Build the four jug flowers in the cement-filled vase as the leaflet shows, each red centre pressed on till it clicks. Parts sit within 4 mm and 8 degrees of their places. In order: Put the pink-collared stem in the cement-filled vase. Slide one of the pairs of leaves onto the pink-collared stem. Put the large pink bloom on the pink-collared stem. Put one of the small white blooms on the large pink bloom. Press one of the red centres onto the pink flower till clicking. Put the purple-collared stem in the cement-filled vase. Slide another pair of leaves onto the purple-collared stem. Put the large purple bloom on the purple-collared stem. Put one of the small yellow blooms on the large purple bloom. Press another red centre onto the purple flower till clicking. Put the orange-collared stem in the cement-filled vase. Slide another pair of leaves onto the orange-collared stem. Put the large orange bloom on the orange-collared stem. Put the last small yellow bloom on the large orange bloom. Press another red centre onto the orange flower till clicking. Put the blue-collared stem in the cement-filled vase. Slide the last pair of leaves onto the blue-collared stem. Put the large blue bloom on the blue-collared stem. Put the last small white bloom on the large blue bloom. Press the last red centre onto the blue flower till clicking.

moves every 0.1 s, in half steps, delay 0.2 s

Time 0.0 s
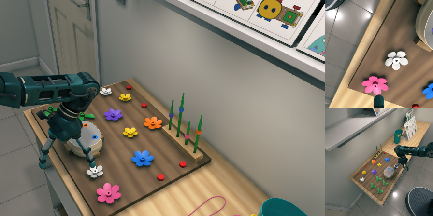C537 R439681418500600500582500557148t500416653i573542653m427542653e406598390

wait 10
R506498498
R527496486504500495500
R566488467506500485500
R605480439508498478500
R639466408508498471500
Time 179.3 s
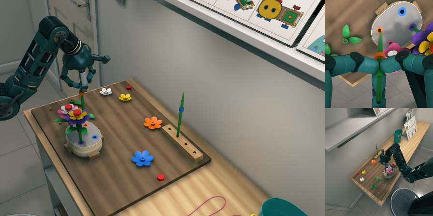C537 R441651467502600500444501417005t500491635i510506636m489506636e391642431

Ri486495489m514495489
Ri486495489m514495489
Ri486495488m515495488
Ri485495488m515495488
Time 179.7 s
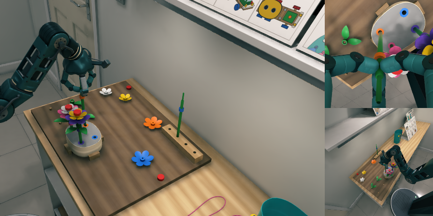C537 R441655467502600502445503417005t500491635i510506636m489506636e387643429

R500502500i485495488m515495488
R501506502i485495488m515495488
R501508502i485495488m515495488
R501510502i485495488m515495488
R501512502i485495488m515495488
R500512500i485495488m515495488
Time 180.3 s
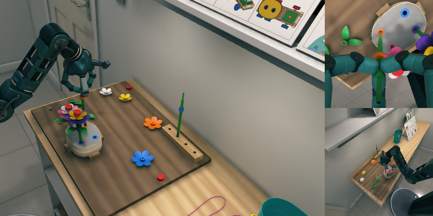C537 R441656467502600502445503417005t500491635i510506636m489506636e387644428

R500510500i485495488m515495488
R500510500i485495488m515495488
R500512500i485495488m515495488
R500512500i485496488m515495488
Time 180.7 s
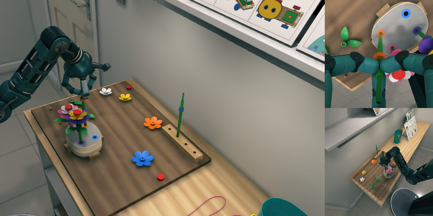C537 R441659467502600502445503417005t500491635i510506636m489506636e385644428

R500510500i485496488m515495488
R500510500i485496488m515495488
R500512500i485496488m515495488
R500512500i485496488m515495488
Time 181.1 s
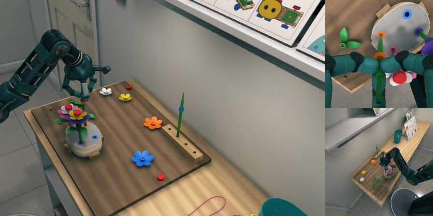C537 R441661467502600502445503417005t500491635i510506636m489506636e384644427

R500512500i485496488m515495488
R500512500i485496488m515495488
R500510500i485496488m515495488
Ri485496488m515495488
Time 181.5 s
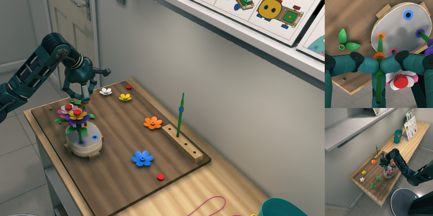C537 R441664467502600502445503417005t500491635i510506636m489506636e383645426

Ri485496488m515495488
Ri485496488m515495488
Ri485496488m515495488
Rt500502499i489497492m511496492
Rt500501500i496499498m503499498
Rt500499500i501500500m499500500
Rt500499500i501501500m499501500
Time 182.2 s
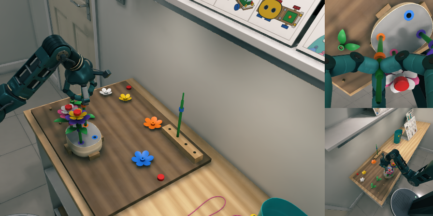C537 R441665467502600502445503417006t500490636i510506636m489506636e382645426

Rt500498500i502501500m498501500
Rt500497500i502501500m498501500
Rt500494500i505503500m496503500
Ri504502500
Rm498501500
Rt500498501
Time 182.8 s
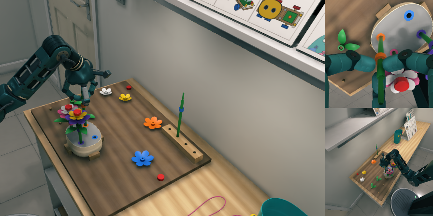C537 R441665467502600502445503417016t500485636i514508636m486508636e382645426

R500496500m500500501
R500482500
R500464500i500500501
R500446500
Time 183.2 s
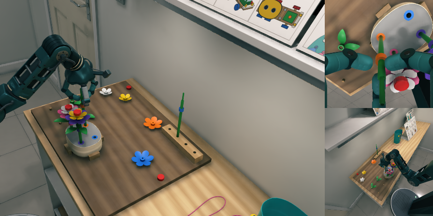C537 R441664467502600502445502417020t500482637i515509636m484509636e382645426

R500438500
R500446500
R500464500
R500482500
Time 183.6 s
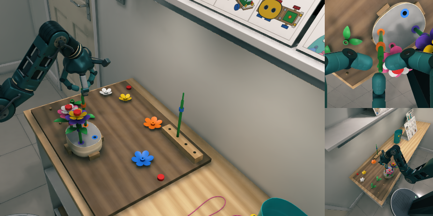C537 R441653467503600502445503417020t500482637i515509637m484509637e388643429

hold
hold
hold
hold
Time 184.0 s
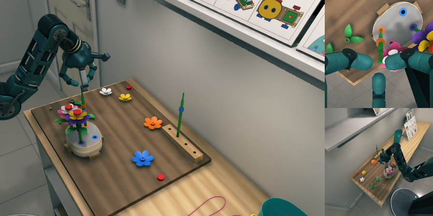C537 R441649467502600502445503417020t500482637i515509637m484509637e392642431

R500492500e500492500
R500478500e499476498
R500462500e500462500
R500452500e504456502
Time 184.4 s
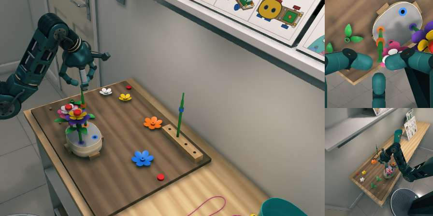C537 R441648467502600502445503417020t500482637i515509637m484509637e392641431

R500448500e507456502
R500452500e504456502
R500460500e499458498
R500472500e491462494
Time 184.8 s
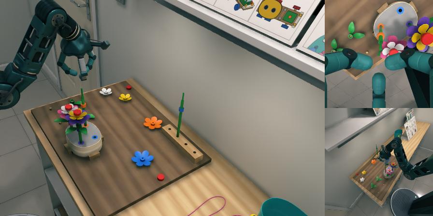C537 R441638467502600502445503417020t500482637i515509637m484509637e393633431

hold
hold
R500500500
hold
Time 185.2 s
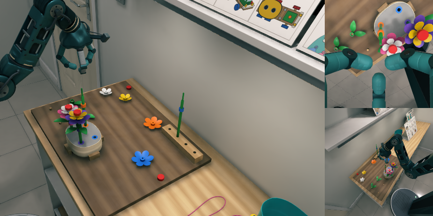C537 R441633467502600502445503417020t500482637i515509637m484509637e391625431

hold
R511510512500494500500
R522522523500486497500
R533534533501464494500
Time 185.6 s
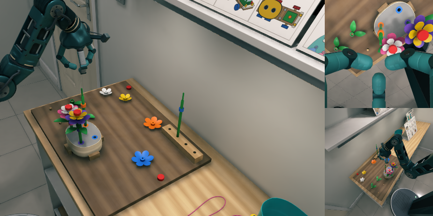C537 R441633468502600502445503416020t500482637i515509637m484509637e392625431

R539538538504442492500
R537536535505432486500
R529530528506428481500
R522526523506426478500
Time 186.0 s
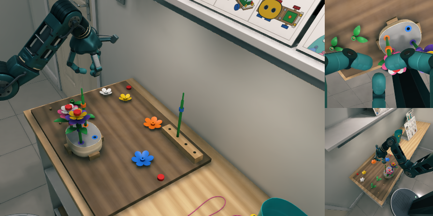C537 R448641475506600504474505404020t500482637i515509637m484509637e394625432

R520524523506428475500
R518526524504430472500
R518528524501430469500
R517528522499432466500
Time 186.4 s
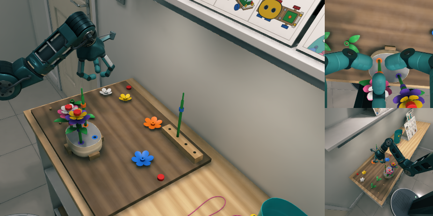C537 R454646481518597514529508405020t500482637i515509637m484509637e396624431

R515530524496432465500
R512532523493432465500
R510532523491434464500
R504534522488434464500
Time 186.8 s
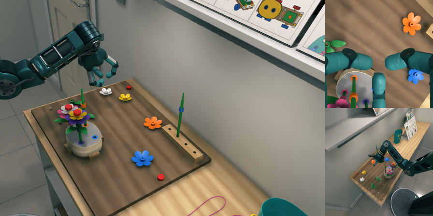C537 R457653486532591525572494431020t500482637i515509637m484509637e397624432

R501536522483434465500
R494536519480436467500
R489536518479436468500
R484536515474436469500
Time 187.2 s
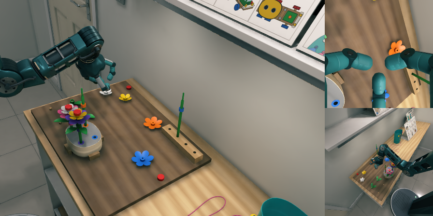C537 R459660491541585534591467475020t500482637i515509637m484509637e396623434

R480534513473436470500
R473534510472436473500
R470530507472436473500
R468528504471436475500
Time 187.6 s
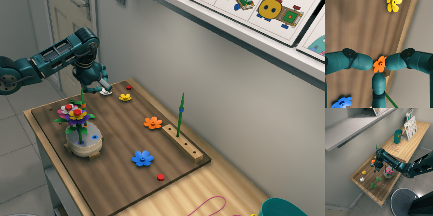C537 R455668494542582539581447526020t500482637i515509637m484509637e394624437

R467526503469438476500
R465526504469436479500
R465524504468436481500
R466524501465436487500
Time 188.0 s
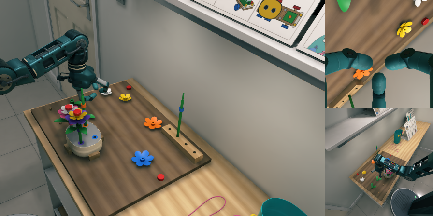C537 R448674495538584540547446570020t500482637i515509637m484509637e389625438

R468524501462438493500
R468522504459440506500
R466526505455444517500
R462532506456450521500
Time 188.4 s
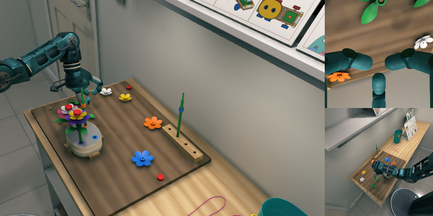C537 R440680495527591532504466594020t500482637i515509637m484509637e385625440

R458538504460458523500
R467538503473474518500
R481532502487490510500
R490520500
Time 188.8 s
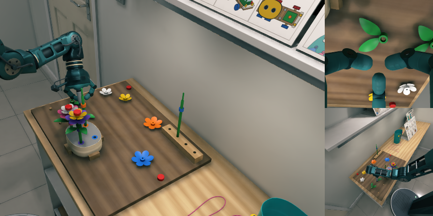C537 R432686495507599511475491597020t500482637i515509637m484509637e389621451

R497506500
hold
hold
R502520503501500502500
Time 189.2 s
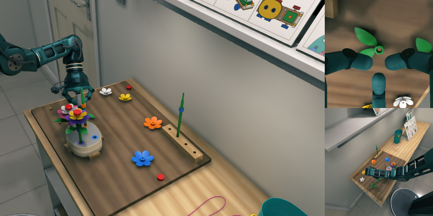C537 R429691495502600505471496596020t500482637i515509637m484509637e390619454

R503542508
R503554508503500500500
R503554508
R502546503
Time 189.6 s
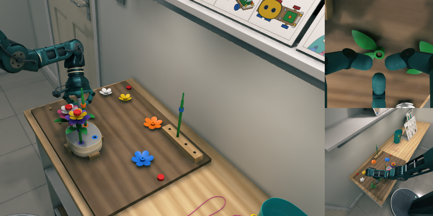C537 R430697496501600506471495596020t500482637i515509637m484509637e391618456

R501530502
R500516500
hold
hold
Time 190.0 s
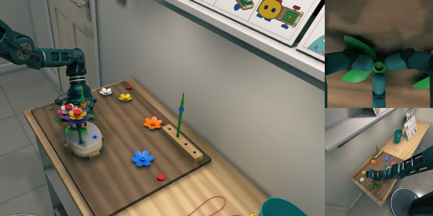C537 R430705497501600506471494596019t500483635i515509637m484509637e395613461

Rt500498502
R497504500t500497503
R499488498
R498470497501498502500
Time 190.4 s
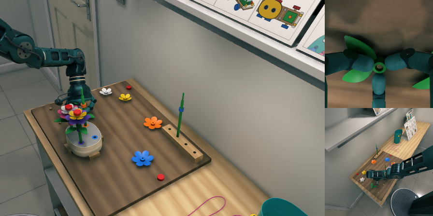C537 R430705497502600506471495596019t500483635i515509637m484509637e395613462

R499452496
R499444496t500501499
R499450496
R499462496
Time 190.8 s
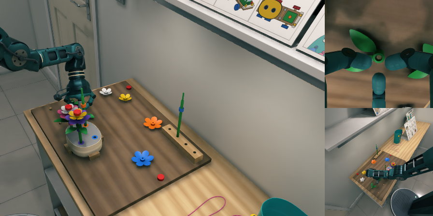C537 R430699497501600507470494595020t500481638i515509637m484509637e392617457

R499480498
R500494500
hold
hold
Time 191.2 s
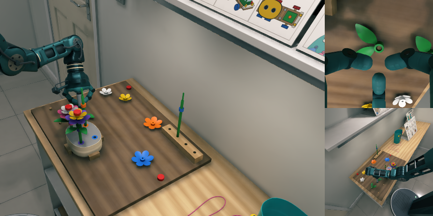C537 R430691496501600507470494595020t500482637i515509637m484509637e390619454

R500520503498508501500
R500542503497516500500
R501554504499514498500
R501556504499508498500
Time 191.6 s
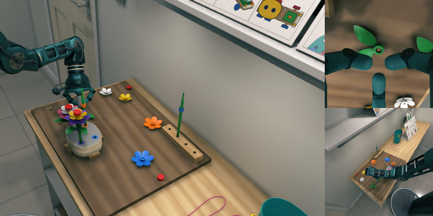C537 R430693496501600506472494596020t500482637i515509637m484509637e391618455

R501544504
R501530502
R500516500
hold
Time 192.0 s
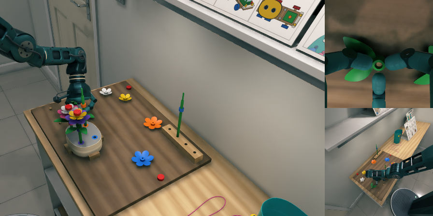C537 R430705497502600505479496598020t500482637i515509637m484509637e396612463

hold
Rt500498502
R499496498
R499480498503500500500
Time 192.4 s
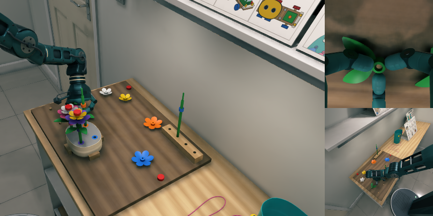C537 R430705497502600505479496598019t500483635i515509637m484509637e397610465

R499462496t500498502
R498448494t500499500
R498446494t500500499
R498454497t500501499
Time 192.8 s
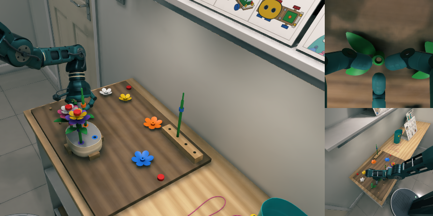C537 R430700497502600506479495598020t500481637i515509637m484509637e394615460

R499468498
R499486498
R500496500
hold
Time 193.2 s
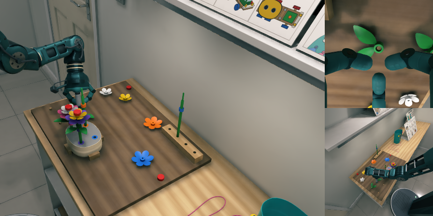C537 R430691496502600506479495598020t500482636i515509637m484509637e391618455

hold
R500520500505508496500
R500542500509514496500
R500554500508512497500
R502554503503508498500
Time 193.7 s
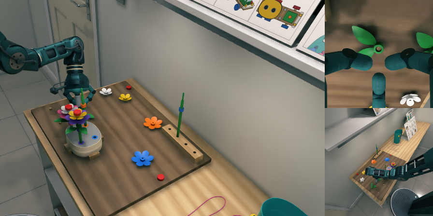C537 R430694496504600508483493598020t500482636i515509637m484509637e391618455

R504546505
R501532504
R500516503
hold
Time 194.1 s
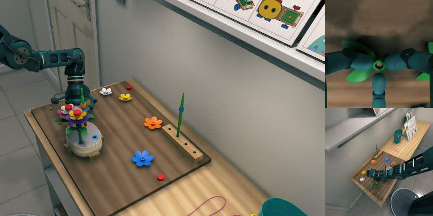C537 R430705497506599510488491599019t500482636i515509637m484509637e393615458

hold
hold
Rt500501502i497498500m503498500
Rt500503502i495497500m505497500
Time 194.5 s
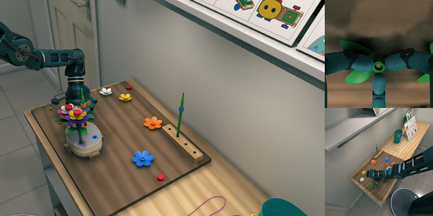C537 R430705497506599509488491599019t500483635i515509637m484509637e395614460

Rt500503502
Rt500504501i500500499m505497499
Rt500501499i496498497m503498497
Rt500502498i494497495m505497496
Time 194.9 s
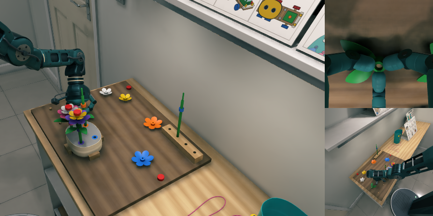C537 R430705497506599509488492599013t500485636i513507638m487507637e395614460

R498506501
R500492500i495497497m504498497
R499476498
R499466498503500500500
R499466498t500503498i494497496m505497496
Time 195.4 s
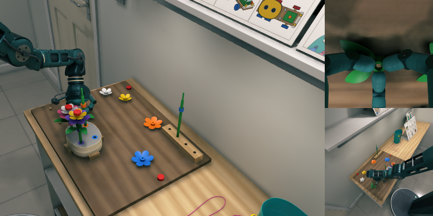C537 R430704497506599509488491599012t500485635i513507637m488507636e394615459

R499478498
Rt500504498i493496496m506496496
Rt500505497i492495495m507496495
hold
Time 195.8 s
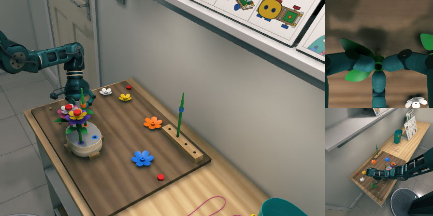C537 R430698497506599511488490599012t500485636i512507637m488507636e392618455

Rt500506496i491494493m508495494
hold
R506496498501506502500t500507495i490494492m509494493
R516488498501520504500
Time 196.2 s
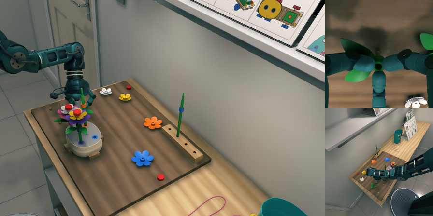C537 R430698497506599511488490599012t500485636i512507637m488507636e392618455

R523484498502538506500
R524484499503556508500
R522484499503570510500
R519486498503576510500
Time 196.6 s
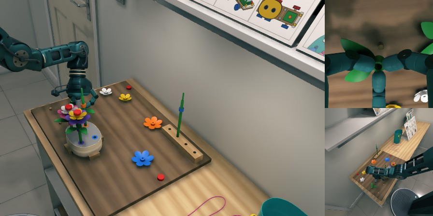C537 R433696497505599511503489599012t500485636i512507637m488507636e395616456

R518488497503578510500
R516488495502578513500
R516486498502578513500
R516486498503578510500
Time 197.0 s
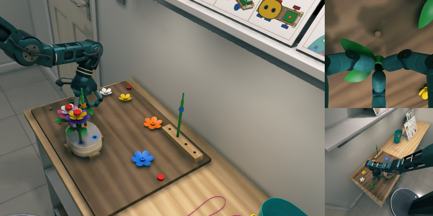C537 R437693496504599511549489586012t500485636i512507637m488507636e404611458

R518488497503578510500
R516490495501578512500
R516488498501576512500
R516488498501576512500
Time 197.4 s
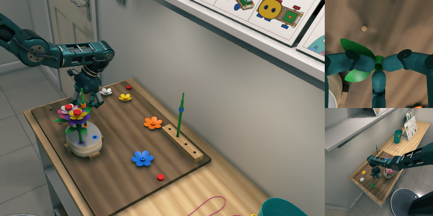C537 R441690496502599511593494538012t500485636i512507637m488507636e409610455

R516488498501578512500
R515488496500578510500i490493493
R516488498500578510500i490493493
R515488496500578510500i490493493
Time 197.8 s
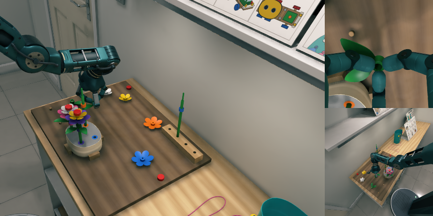C537 R444687496499599511598503481012t500485636i512507637m488507636e410612449

R515488496498578511500i490493492
R515488496498578511500t500508495i490493492m509494494
R515488496497578510500i490493492m509494494
R515488496497578510500i490493492m509494494
